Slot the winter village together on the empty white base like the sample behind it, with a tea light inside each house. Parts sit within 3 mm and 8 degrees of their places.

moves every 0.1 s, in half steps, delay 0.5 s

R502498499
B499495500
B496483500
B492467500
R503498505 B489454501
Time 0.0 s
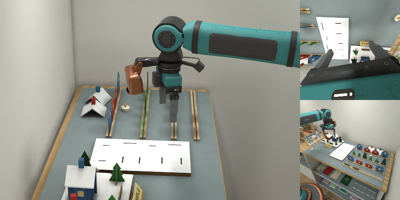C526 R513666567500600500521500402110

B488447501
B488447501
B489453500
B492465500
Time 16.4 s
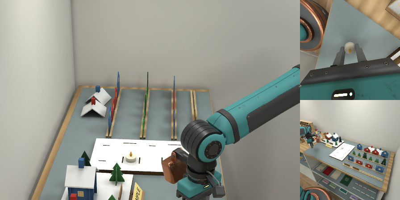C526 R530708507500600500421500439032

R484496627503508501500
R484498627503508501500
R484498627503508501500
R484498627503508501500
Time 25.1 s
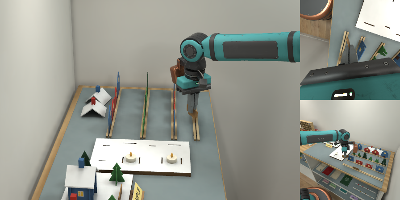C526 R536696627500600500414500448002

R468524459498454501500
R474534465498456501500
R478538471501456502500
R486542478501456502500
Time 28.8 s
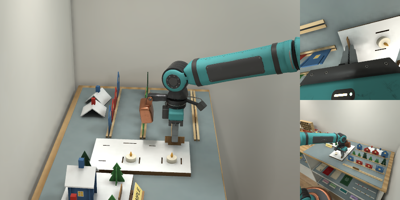C526 R522715611500600500495500400002

R503502501
R503504501
R502504499
R502506499
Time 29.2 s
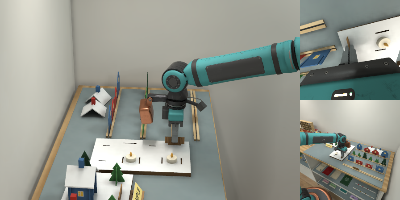C526 R522715611500600500495500400002

R502506499
hold
hold
R502500499500500500512
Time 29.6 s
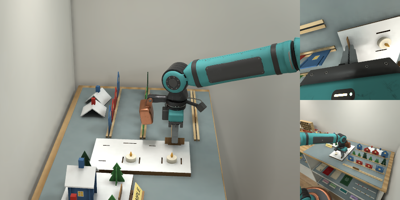C526 R522716611500600500495500400002

hold
hold
hold
R502480499
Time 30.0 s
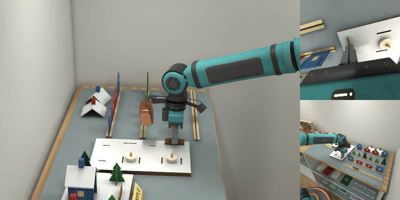C526 R522717611500600500495500400002

R502446499
R505418504501506502500
R507414512501520502500
R516432526500534500510
R520454540500542500500
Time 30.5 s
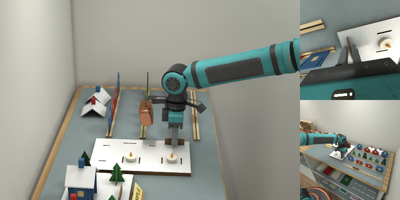C526 R522717611500600500495500400014

R525472553500544500500
R530484559500544500500
R531492561500544500500
R530496564502544499500
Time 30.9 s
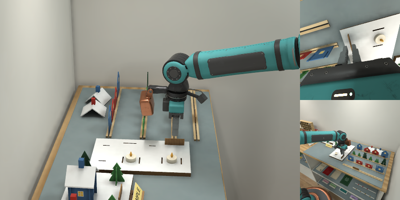C526 R523705612500600500489500401015

R529500562502542499500
R529502562502542499500
R531502561500542500500
R532502563500544500500
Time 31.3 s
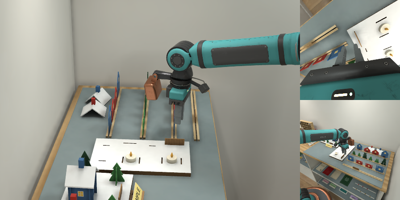C526 R527700621500600499463499407024

R532502563500544500500
R531502561502544499500
R531504561502544499500
R531504561502544499500
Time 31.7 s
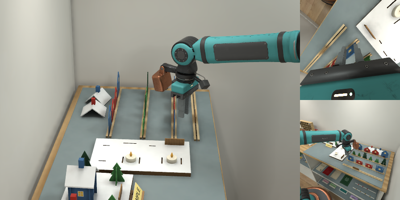C526 R531701633500600500440500420024

R531508561502542499500
R530512559502542499500
R526516554500542500500
R523520545500544500500
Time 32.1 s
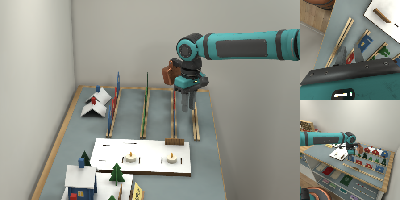C526 R536701644500600499421500439024

R518522533501544502500
R514524522502544499500
R509526515502542499500
R505526509502536499500
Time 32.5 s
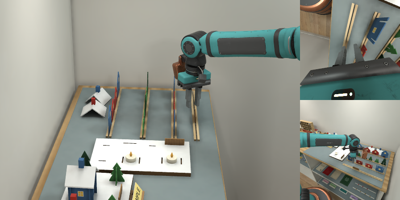C526 R541703655500600500407500462024

R502520503500528500500
R502510499
hold
hold
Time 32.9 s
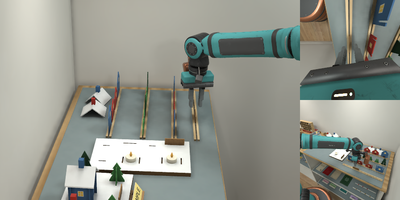C526 R544708661500600500401500488024

hold
hold
R502512499
R502526499
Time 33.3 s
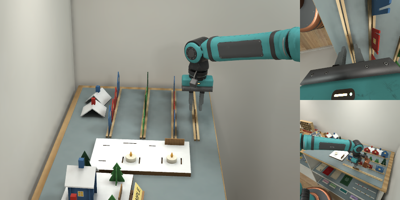C526 R544711662500600500400500504024

R503534498500502500500
R503530498
R502520499
R502512499
hold
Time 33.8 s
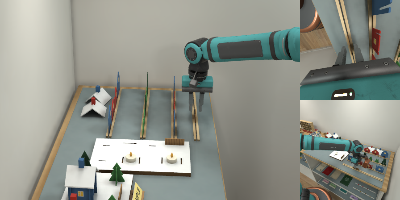C526 R544714662500600500400500504024

hold
R502498499501500502476
hold
hold
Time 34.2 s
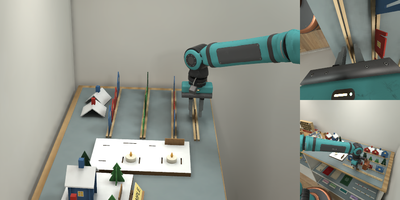C526 R544718662500600500400500505024

hold
R502494499
R502476499
R502452499500498500500
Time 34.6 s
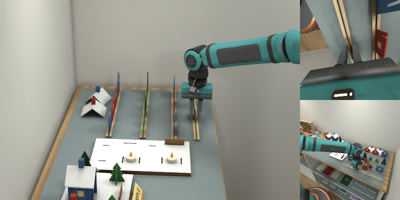C526 R544719662500600500400500505002

R500428496500484500500
R494414490500470500500
R481408481500458500500
R466414472500456500500
R450430458500456500500
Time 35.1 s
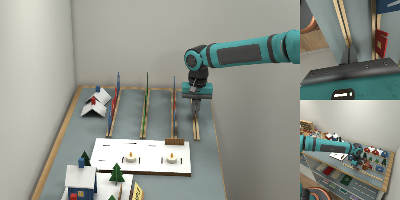C526 R544717662500600500400500505002

R438446449500456500500
R430464440500454500500
R426480437498454501500
R425494436498456501500
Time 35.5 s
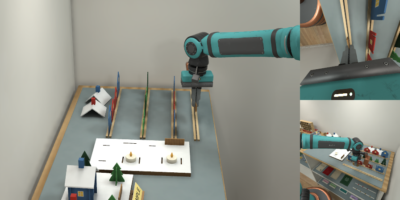C526 R542702660500600500401500487002

R423502437498456501500
R423508437499456503500
R425514436499456503500
R425518436498456501500
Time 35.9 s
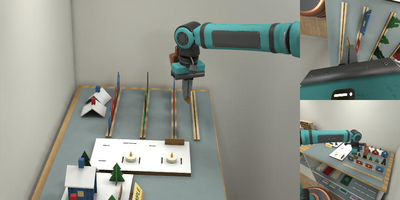C526 R531694651501600501408501460002

R425520436500456500500
R423520437500456500500
R426520437501456502500
R426520437499456503500
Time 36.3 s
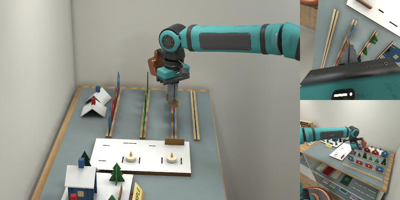C526 R517695640500600500423500437002

R426522437498456501500
R428528441498454501500
R435534444498456501500
R449540456498456501500
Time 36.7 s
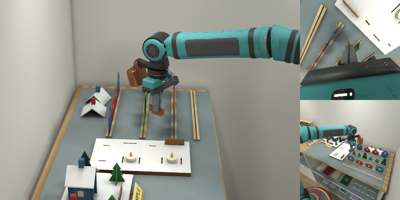C526 R504698629501600500442501418002

R464544468500458500500
R482542483500464500500
R494538490500474500500
R500524496499486503500
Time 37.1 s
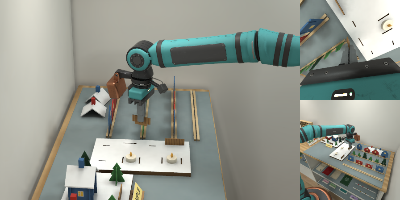C526 R490703618500600500467500406002

hold
R502500499500498500500
hold
hold
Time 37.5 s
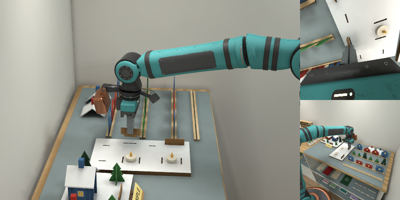C526 R484711613501600500491500400002

hold
R502500499
R502504499
R502508499
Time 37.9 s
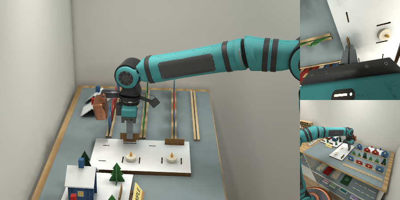C526 R484713612500600500495500400002

R503508498
R503508498
R503508498
R502508499
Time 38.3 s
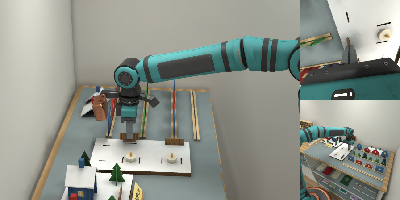C526 R484714613500600500495500400002

R502508499
hold
hold
hold
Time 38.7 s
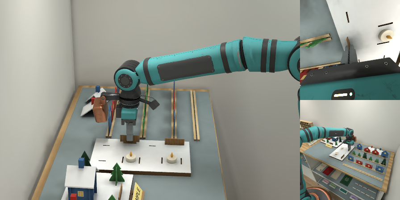C526 R484716612500600500495500400002

R502500499501500502512
hold
hold
hold
R502484499
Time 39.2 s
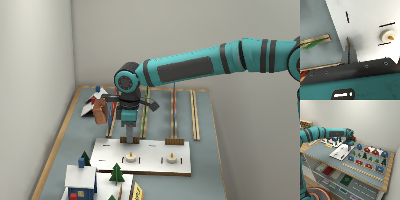C526 R484717612500600500495500400002

R502462499
R505438509500492500500
R509422525500476500500
R512426549500462500500
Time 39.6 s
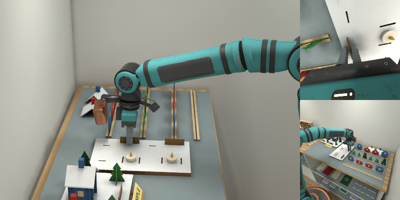C526 R484718613500600500495500400014

R515440573500454500500
R516460591500454500510
R520474601500454500500
R519480603500454500500
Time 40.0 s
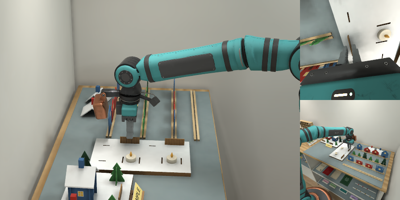C526 R485709614500600500500500400014

R521484602502452499500
R519484603502452499500
R521486602502452499500
R519484603500454500500
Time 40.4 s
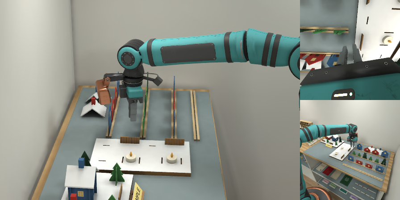C526 R487701629500600500528500404024

R521484602500454500500
R521484602500454500500
R521486602502454499500
R519486603503454501500
